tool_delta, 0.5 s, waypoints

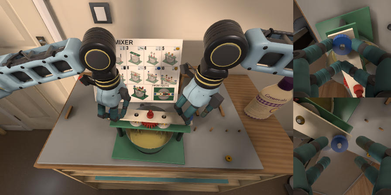R 137 351 232, 0 100 0, 89 0 45, 40, tips 18 -28 131, 19 28 131, -19 28 131, -19 -28 131. L -93 371 247, 1 100 0, 39 0 92, 20, tips 19 18 130, 19 -18 131, -19 -4 125, -19 4 125. Base. Head 0 50. Camera 1428, 0 77 64, 100 0 0

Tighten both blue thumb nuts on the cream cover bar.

R492535478500499461500t500500500i500501500m500500500r500500500 L500499498500500500485t499461474i500553445m500537462r500463462 B500500500
